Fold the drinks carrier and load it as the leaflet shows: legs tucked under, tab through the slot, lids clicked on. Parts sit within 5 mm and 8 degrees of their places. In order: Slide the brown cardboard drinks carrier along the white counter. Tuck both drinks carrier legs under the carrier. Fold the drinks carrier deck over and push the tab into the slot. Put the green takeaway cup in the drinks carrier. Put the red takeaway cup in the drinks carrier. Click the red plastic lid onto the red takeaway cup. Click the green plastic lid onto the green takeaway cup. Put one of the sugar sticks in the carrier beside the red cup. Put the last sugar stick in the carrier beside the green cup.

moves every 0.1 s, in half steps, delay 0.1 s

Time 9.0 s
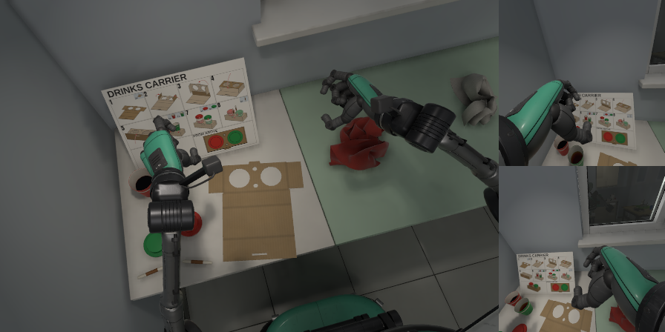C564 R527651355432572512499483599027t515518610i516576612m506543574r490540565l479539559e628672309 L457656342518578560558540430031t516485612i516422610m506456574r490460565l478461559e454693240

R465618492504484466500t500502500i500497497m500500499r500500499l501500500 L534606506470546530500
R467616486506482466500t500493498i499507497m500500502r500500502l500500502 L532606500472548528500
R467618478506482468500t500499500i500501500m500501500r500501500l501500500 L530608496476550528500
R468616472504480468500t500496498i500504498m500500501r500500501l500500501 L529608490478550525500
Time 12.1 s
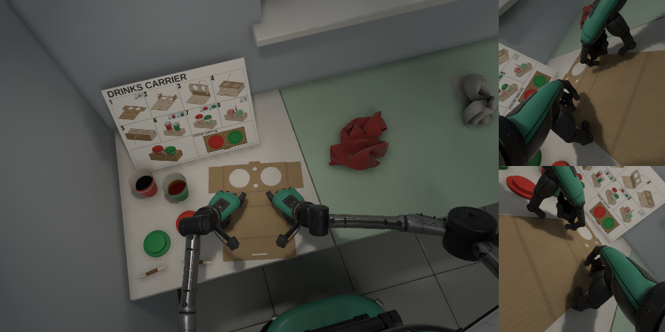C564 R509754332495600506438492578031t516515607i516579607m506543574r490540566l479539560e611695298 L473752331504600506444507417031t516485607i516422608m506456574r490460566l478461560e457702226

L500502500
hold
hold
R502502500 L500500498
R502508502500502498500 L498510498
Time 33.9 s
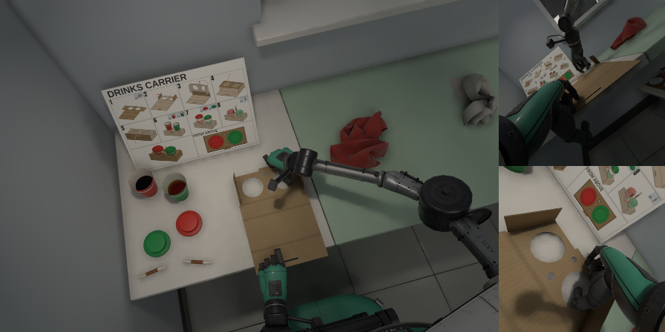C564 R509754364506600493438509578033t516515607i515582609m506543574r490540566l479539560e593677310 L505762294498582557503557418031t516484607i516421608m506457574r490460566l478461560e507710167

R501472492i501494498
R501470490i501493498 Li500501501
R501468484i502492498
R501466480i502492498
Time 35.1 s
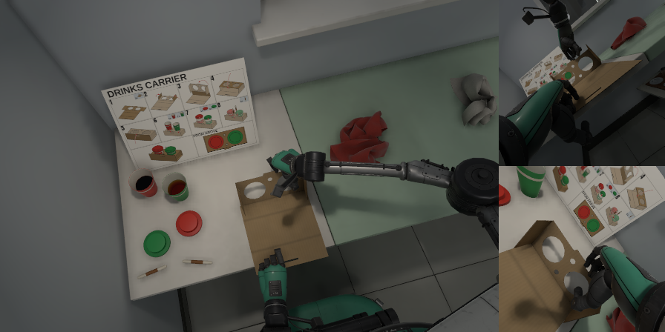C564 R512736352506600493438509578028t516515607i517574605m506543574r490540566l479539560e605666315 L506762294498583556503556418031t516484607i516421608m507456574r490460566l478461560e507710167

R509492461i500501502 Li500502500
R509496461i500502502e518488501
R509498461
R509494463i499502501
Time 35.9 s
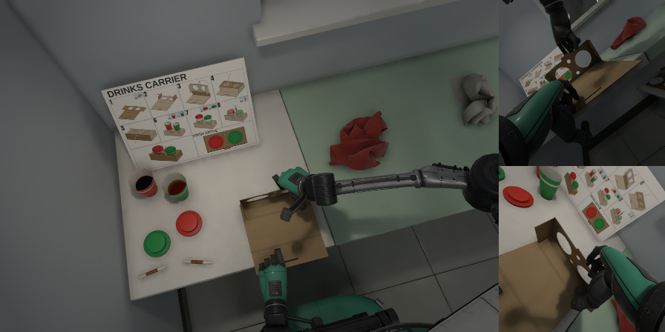C564 R516733336506600493437509577031t516515607i516579608m506543574r490540566l479539560e612663316 L506762294498583556503556418031t516484607i516421608m506457574r490460566l478461560e507710167

R509498463e510494501
R509502463e508494501
R509504463e508498501 Li500503500
R509508463
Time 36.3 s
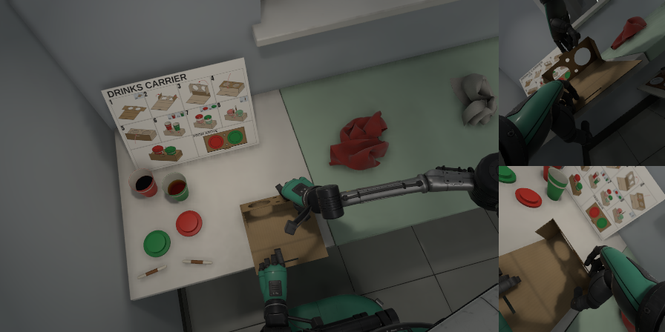C564 R518732328506600493437509577031t516515607i516579608m506543574r490540566l479539560e614662316 L506762294498583556503556418031t516484607i516421608m505457574r490460566l478461560e507710167

R509512463i500499499 Lm501500502
R508514465500498500500i500498499
R508516472500488500500
R505516480500478500500
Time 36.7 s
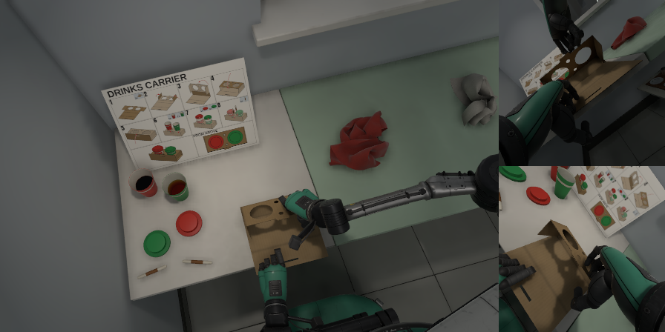C564 R520734320506600493436509577031t516515607i516579607m506543574r490540566l479539560e616663316 L506762294498583556503556417031t516484607i516421608m506457574r490460566l478461560e507710167

R505516488500466500500 Li500503500m500501502
R507518492498458500500e518492499
R506518494498454500500
R504518498500454500500i500500501
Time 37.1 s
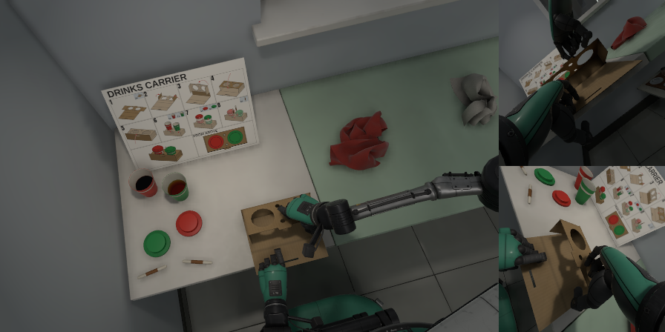C564 R521738317508600494419510558030t516515607i516578607m506543574r490540566l479539560e619664316 L506762294498583556503556417030t516484607i516422608m506457574r490460566l478461560e507710167

R502522498500452500500 Lm500500502
R500522498500452500500
R500520502500454500500i500501501 Li500503499
R500516504500454500500
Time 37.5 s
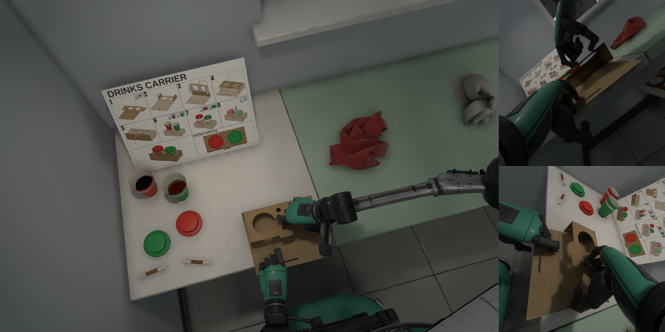C564 R522742317509600498404510526030t516515607i516577607m506543574r490540566l479539560e621663316 L506762294498583556503556417030t516484607i516422608m506457574r490460566l478461560e507710167

R500514506500452500500i499502501
R500512506500456500500e490502501
R498506506498472502500i499502500e492502501 Li500502500m499500502
R500502504
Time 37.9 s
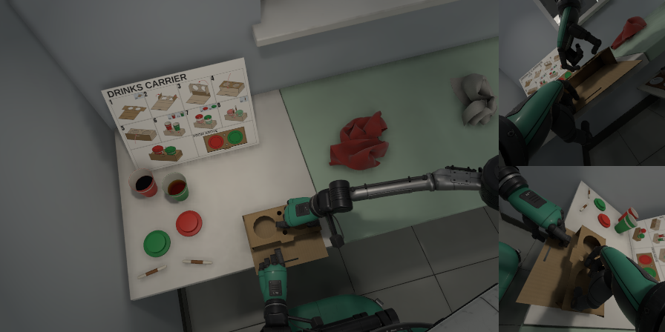C564 R522745318509600501401509495030t516515607i516578608m506543574r490540566l479539560e619663316 L506762294498583556503556417030t516484607i516422607m506457574r490460566l478461560e507710167

R500502502500498500500
hold
hold
R500506502500496498500
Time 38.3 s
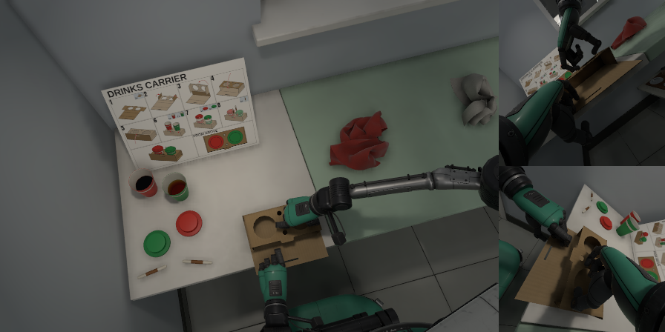C564 R522745318509600501401509493031t516515607i516578607m506543574r490540566l479539560e619663316 L506762294498583556503556417030t516484607i516422607m506457574r490460566l478461560e507710167

R500510502500492498500 Lm501500502
Li500501500
R500508502i499502501
hold
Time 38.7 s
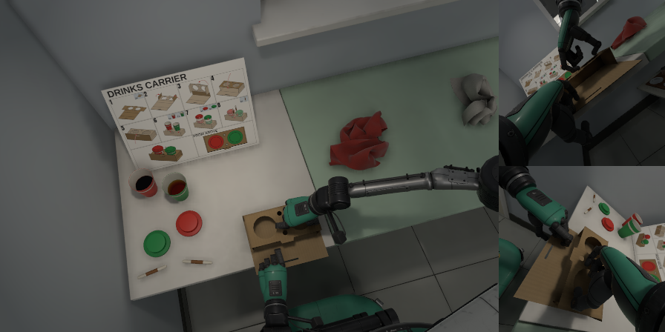C564 R521745318509600501401509489030t516515607i516578606m506543574r490540566l479539560e618664316 L506762294498583556503556417030t516484607i516423607m507456574r490460566l478461560e507710167

R502510500i499503502
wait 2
Ri499503503 L496500498498506500500i500500501
Ri499504503 L494488498500514500500
L488484497508526499500i500499500
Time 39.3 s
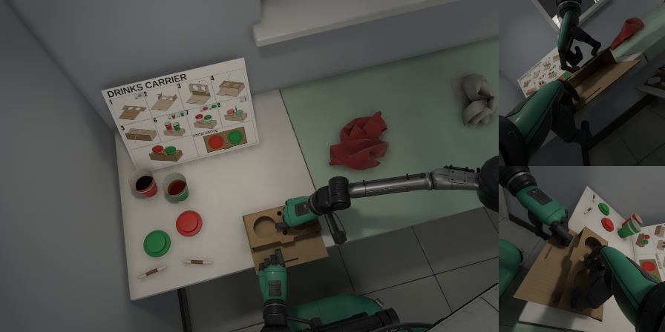C564 R521745318508600501401509489030t516515607i516578606m506543574r490540566l479539560e618664316 L506762294499583556501556417030t516484607i516423608m507456575r490460566l478461560e505710167

R502510500 L484484499518536495500m500500499
Ri499504504 L480490501520538495500m500500498
L479494507518532495500
Ri499505504 L485496517512518497500
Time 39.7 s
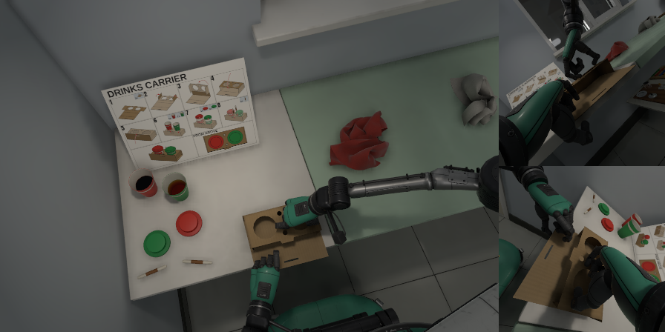C564 R521745318508600501401508489030t516515607i516577607m506543574r490540566l479539560e619664316 L502758294515576563482565426030t516484607i516422608m507457575r490460566l478461560e477704170

L488494523
Ri499507504 L493484516500502500500
L496476506
Ri498507503 L496470502
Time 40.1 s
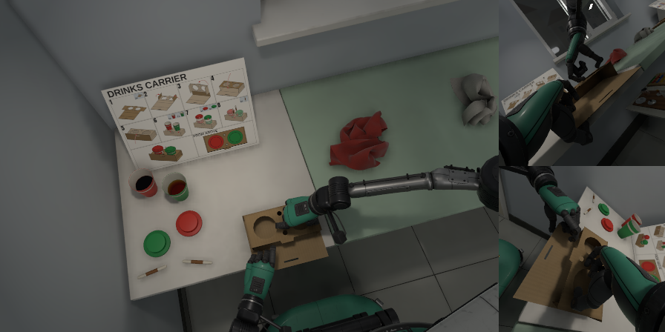C564 R521745318508600501401508489030t516515607i516577608m506543574r490540566l479539560e619664316 L500756298520574565479568430030t516485607i516422608m507457574r490460566l478461560e466702176

R502510500 L494468506
L491468507
Ri498507503 L491470511
L493470516
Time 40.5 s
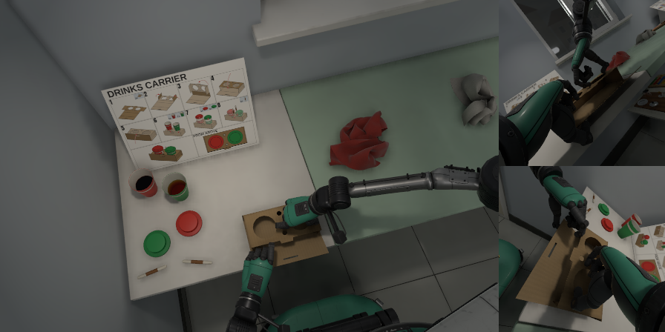C564 R521745318508600501401508489031t516515607i516578608m506543574r490540566l479539560e619664316 L499749299520574565479568430031t516485607i516422608m507457574r490460566l478461560e464700175

L491472517
L490476521t500499499
L488478523
L488482525
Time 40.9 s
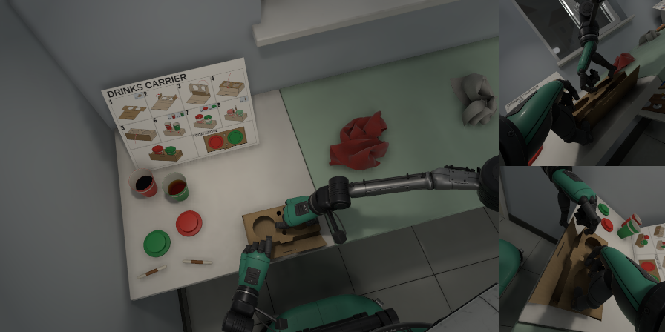C564 R521745318508600501401508489031t516515607i516579608m506543574r490540566l479539560e619664316 L498744302520573565479568430031t516485607i516422608m507457574r490460566l478461560e462699177

Ri499506502 L490486525t499499499
L492492524
L493496520
L495500516
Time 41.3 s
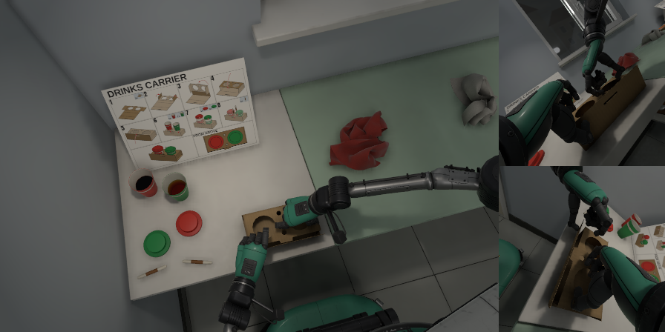C564 R521745318508600501401508489031t516515607i516579608m506543574r490540566l479539560e619664316 L496741307520574565479568430030t517484607i516422608m507457574r490460566l478461560e459700181

L497502512t498500500
L497502510
L497502508
Ri499504503 L498500506
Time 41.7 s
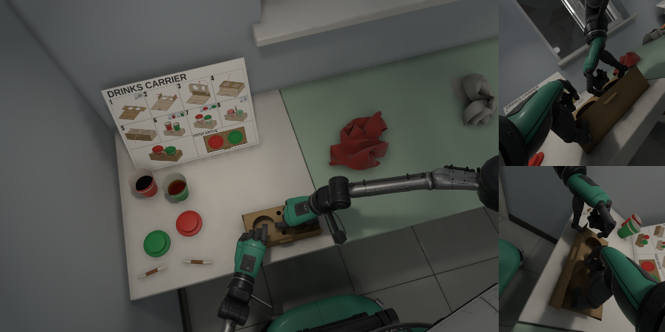C564 R521745319508600501401508490031t516515607i516580607m506543574r490540566l479539560e619664316 L495741309520574565479568429030t516484607i516422608m507457574r490460566l478461560e459701183

hold
hold
R502504500i499504502 L498498498
R504494500 L499494490
R506474500500504498500i499503502 L495484482494502504500t500501500
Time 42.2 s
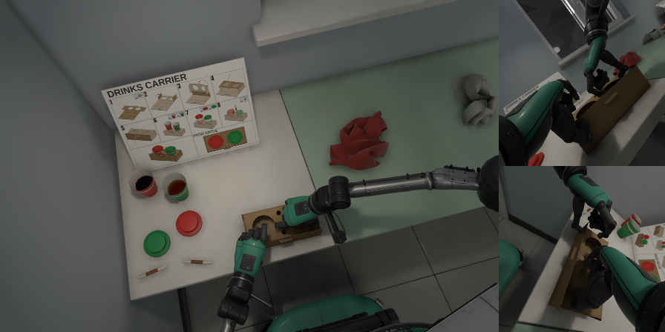C564 R521745319508600501401508490031t516515607i516580608m506543574r490540566l479539560e619664316 L495741310519574565479568429030t515484607i516422608m507457574r490460566l478461560e458701183

R512452501500512500500 L490474477486506505500t501500500
R524430502500522500500i501497499e538450497 L481458483473512510500
R540422507502532500500i501496498e553442492 L472450494465516514500
R558432524506542502500i501496498e569448485 L459454513465512516500
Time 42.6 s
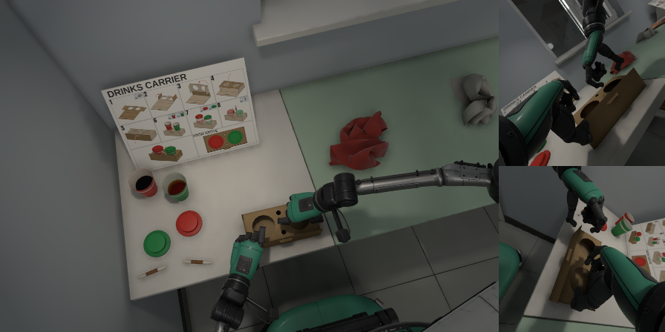C564 R524736319509600500400509498033t516515607i515582610m506543574r490540566l479539560e623658316 L492736305519581556473559424030t516484607i516422608m507457574r490460566l478461560e450690183

R573450541508546505500 L448466530469504518500
R579466552510544505500 L441480544477496516500e456396583
R576476553512538505500 L436490550487490515500e472400584
R578484556514538507500 L426496555491486515500e486410581
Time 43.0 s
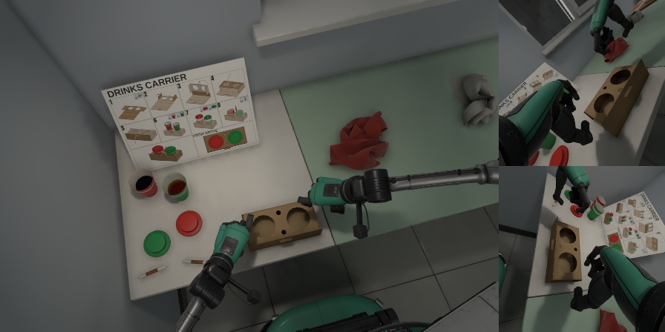C564 R538724326506600504404504529031t516515607i516578608m506543574r490540566l479539560e640650311 L482729310511593536465538414030t516484607i516422608m507457574r490460566l478461560e434663201

R586482564516544507500 L417498562491484517500e494424584
R597480571518548507500 L411500574489482519500e502438586
R601476577519550509500 L408498578488482521500
R603480575519550509500 L406498578488482521500
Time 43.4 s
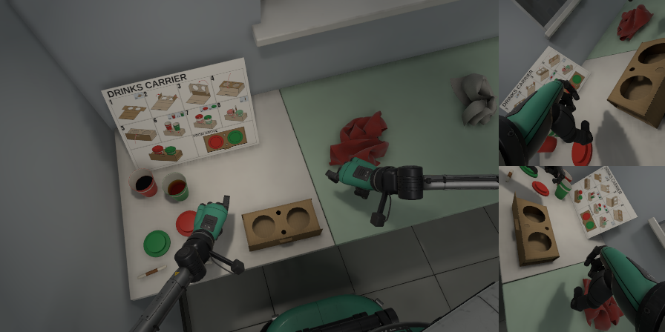C564 R556720340502599513418494557031t516515607i516578608m506543574r490540566l479539560e656651303 L465728323496595529471527408030t516484607i516422608m507457574r490460566l478461560e433646219

R599482573518550507500 L405500576488480521500
R590480566516546507500 L403500573488480521500
R569486551512534505500 L405500572488480521500
R544492533510522503500 L413500566491484519500
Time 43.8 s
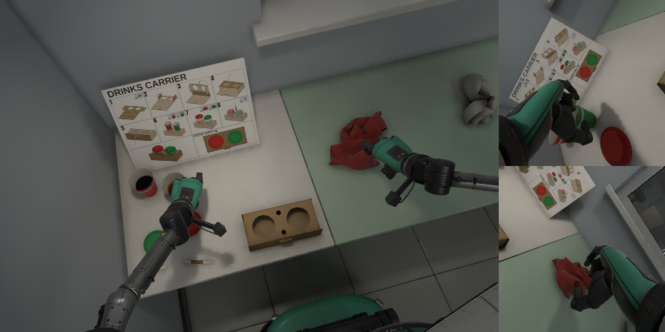C564 R577716356502597525444481581031t516515607i516578608m506543574r490540566l479539560e667654293 L445728339479596520480515403030t516484607i516422608m507457574r490460566l478461560e439635239

R521496515 L434498550493488516500
R506498504502504500500 L458498529495492510500
L477498510498494506500
L490500501
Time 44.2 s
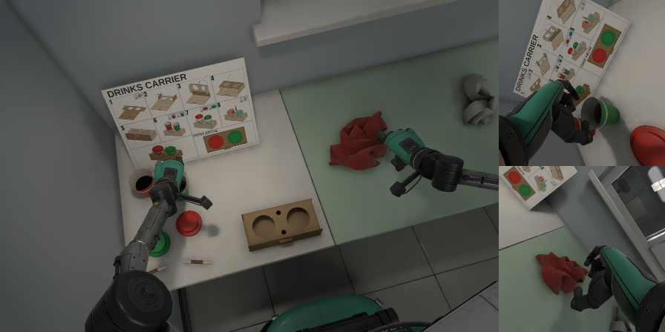C564 R583714361503596529453476585031t516515607i516578608m506543574r490540566l479539560e669655291 L431727351468594512488508401030t516484607i516422608m507457574r490460566l478461560e450630257

hold
hold
hold
hold
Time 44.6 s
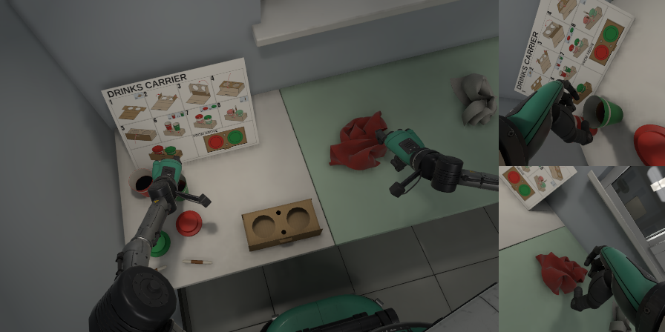C564 R582714361504596529453476585031t516515607i516578608m506543574r490540566l479539560e669655291 L430727351467594511489508401030t516484607i516422608m507457574r490460566l478461560e450630257

Lt501501502i500498503m500500502
L500498500t502506510i501491512m499498516
Lt501515515i502481516m498483537
Lt499523513i505476511m499452546
Lt497520506i506485504m501442532
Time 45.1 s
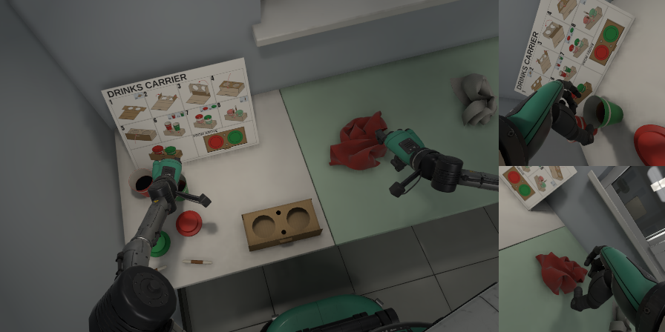C564 R582714361504596529453476585031t516515607i516578608m506543574r490540566l479539560e669655291 L430727351467594511489508401053t517495620i517405623m505449603r490460566l478461560e450630257

Lt501512501i506495500m502461511
Lt500504500i503499500m501479501
Lt500502500m500492500
Lm500495500
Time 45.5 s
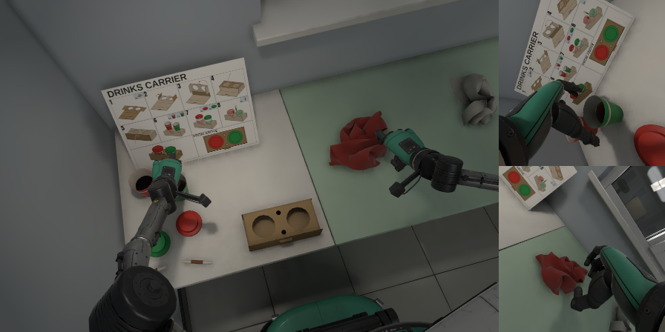C564 R582714361504596529453476585031t516515607i516578608m506543574r490540566l479539560e669655291 L430727351467594511489508401096t516511623i523394624m506396626r490460566l478461560e450630257

Lt499499500i500503501m500500499
L500506500t499495501i500506501m500504500
L502512500m500505500
L504522502502502500500t500493502i500503501m500502501l501500499
L502530502t500499500m500502500l501500500
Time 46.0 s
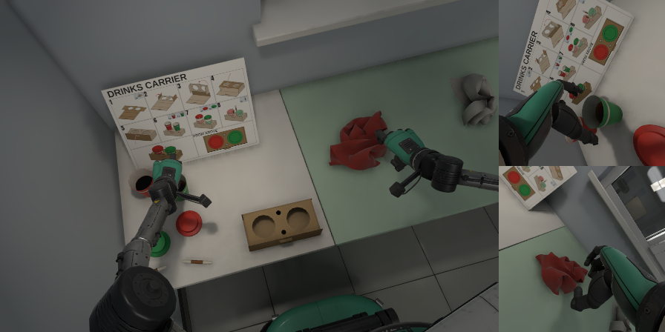C564 R582714361504596529453476585031t516515607i516578608m506543574r490540566l479539560e669655291 L430729351467594511489508401094t515508624i523400625m506398625r490460566l478461560e450631257

L500532500
L500528500
L500520500t500501500i500500499
L500512500
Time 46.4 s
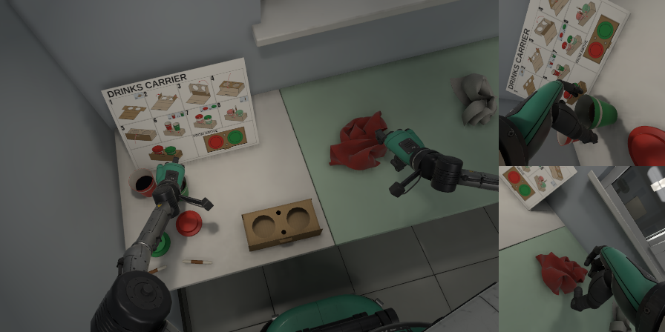C564 R582714361504596529453476585031t516515607i516578608m506543574r490540566l479539560e669655291 L430735351467594512488509401092t515506624i523400626m506400625r490460566l479461560e447638257

hold
hold
Lt500499500i500502500m500501500
Lt500493500i500508500m500507500
Lt500488500i500513500m500512500
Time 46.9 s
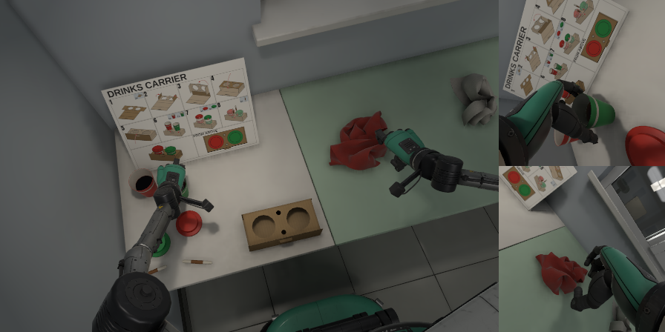C564 R582714361504596529453476585031t516515607i516578608m506543574r490540566l479539560e669655291 L430737351467594512488509401091t515507624i523401625m506400625r490460566l479461560e446640257

Lt500489500i500513500m500512500
L500500500t500489500i500506500m500511500
Lt500501500i500504500m500505500
Lt500499500i500502500m501500500
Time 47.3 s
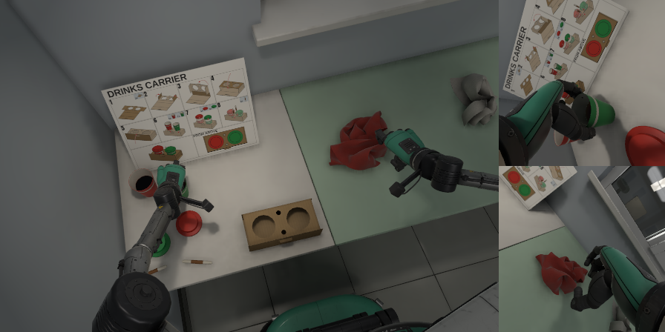C564 R582714361504596529453476585031t516515607i516578608m506543574r490540566l479539560e669655291 L430737351467594512488509401067t515495625i523414625m506413625r490460566l479461560e446640257

Lt500494500i500504500m500501499r500500499l500500499
Lt500488500i500505500m500503499r500500497l500500497
Lt500487500i500506500m500505499
Lt501487500i500507500m500506500r500500497l501500497
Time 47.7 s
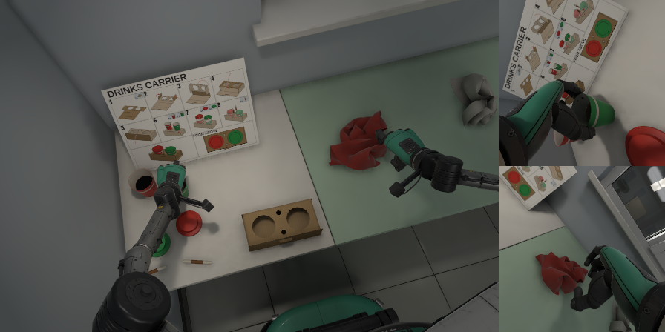C564 R582714361504596529453476585031t516515607i516578608m506543574r490540566l479539560e669655291 L430737351467594512488509401066t515495624i524415625m506414625r490460565l479461559e446640257

Lr500500497l501499497
Li499507500
Lr500500497l500500498
Ll500500498
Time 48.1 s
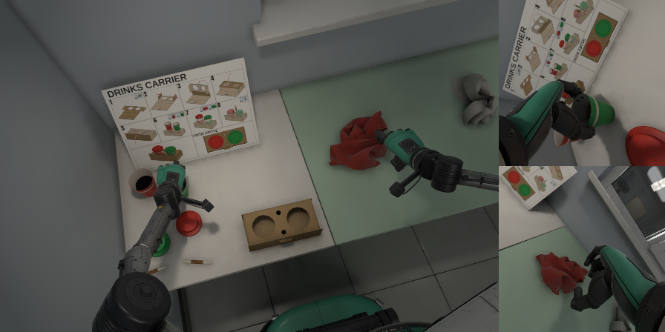C564 R582714361504596529453476585031t516515607i516578608m506543574r490540566l479539560e669655291 L430737351467594512488509401065t515494625i524415625m506415625r491460561l479460555e446640257

Lr499500497l500500498
L500496500
L502492500r500499498l500499498
L504484498
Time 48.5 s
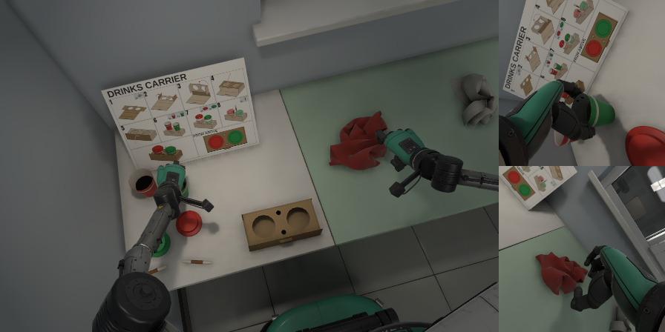C564 R582714361504596529453476585031t516515607i516578608m506543574r490540566l479539560e669655291 L430737351467594512488509401065t515494625i524415625m506415625r490460558l479460553e446640257

L508476499500502500500
L523470494500504500500r499499499l500499499
L539466489500508500500
L555464482500512500500
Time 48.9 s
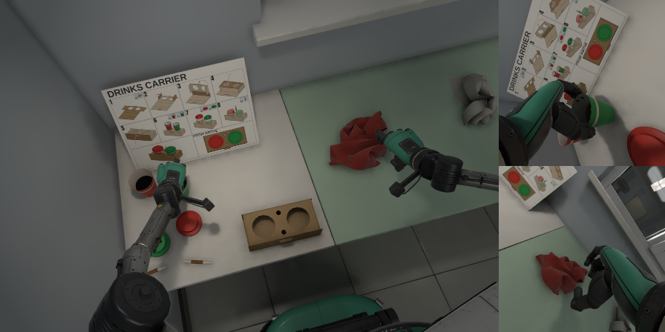C564 R582714361504596529453476585031t516515607i516578608m506543574r490540566l479539560e669655291 L432732351467594513487509401065t515494625i524415625m506415625r490459557l479459551e447636256

L570466477500516500500r500498499
L582468474500518500500
L586468474500518500500
L590470474498520498500
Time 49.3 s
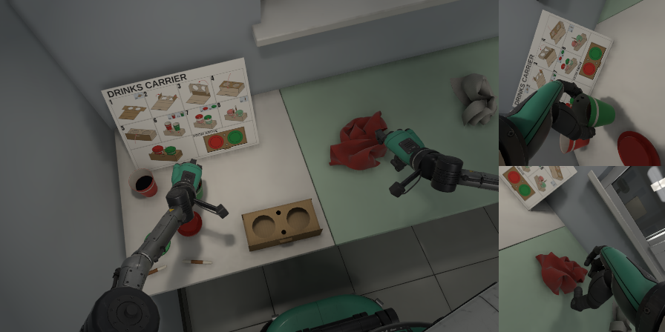C564 R582714361504596529453476585031t516515607i516578608m506543574r490540566l479539560e669655291 L446726346468593517476509403065t515494625i524415625m506415625r490457556l478458551e445630249

L590474472498520498500
L590482470500520500500
L590488470500520500500e504488496
L590494470500520498500
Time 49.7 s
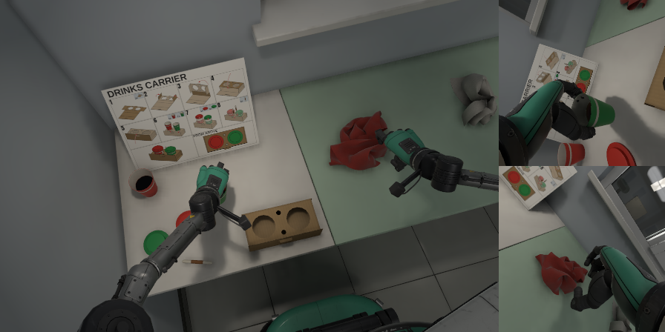C564 R583714361504596529453476585031t516515607i516578608m506543574r490540566l479539560e669655291 L465720341471593521463509408065t516494625i524415625m506415625r490457556l478458550e445626246

L592496472500520498500
L592498470498520500500
L592498472498520500500
L592498470500520500500
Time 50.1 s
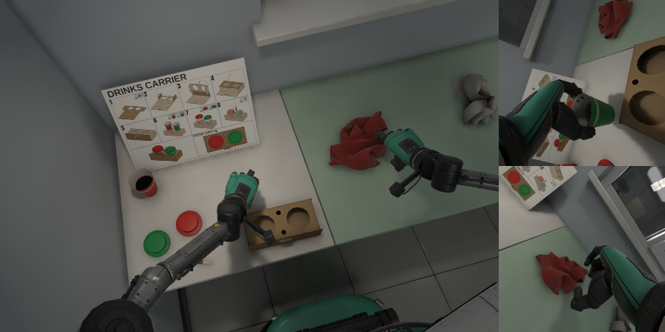C564 R582714361504596529453476585031t516515607i516578608m506543574r490540566l479539560e669655291 L484720335474593524450509414065t516494625i524415625m506415625r490457556l478458550e446625247

L592500470500520500500
L592498470500520498500
L592498470500520498500
L582498474500520500500
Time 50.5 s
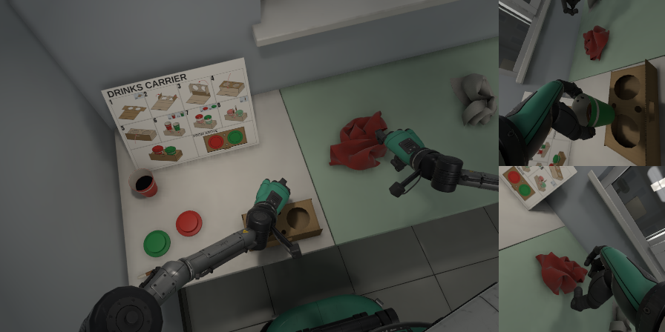C564 R582714361504596529453476585031t516515607i516578608m506543574r490540566l479539560e669655291 L504720329478594528438508422065t516494625i524415625m506415625r490457556l478458550e448626252

L572500477500516500500e512514527
L553498482500512498500e503518516
L535498488500508498500e505510512
L519498493t499488500e504500506
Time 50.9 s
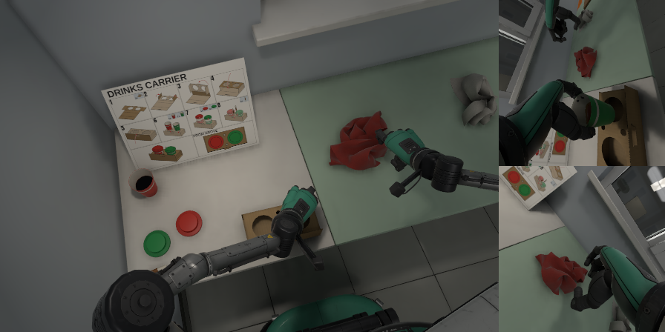C564 R583714361504596529453476585031t516515607i516578608m506543574r490540566l479539560e669655291 L520720324481593530429508430065t516494625i524415625m506415625r490457556l478458550e451628257

Re498492502 L508498497500502500500e504504504
Le500502500
hold
L500500500
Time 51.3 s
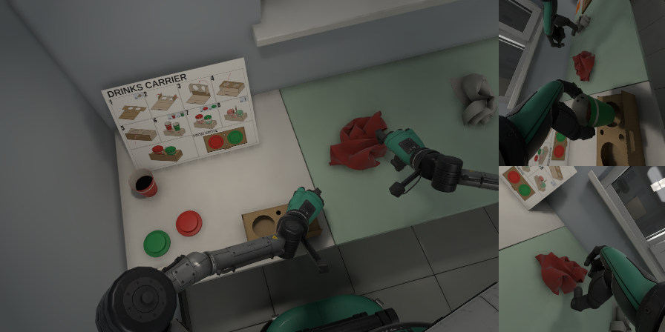C564 R583714361504596529453476585031t516515607i516578608m506543574r490540566l479539560e668654291 L522720323482593531428508431065t515494625i524415625m506415625r490457556l478458550e452628258

hold
hold
hold
hold
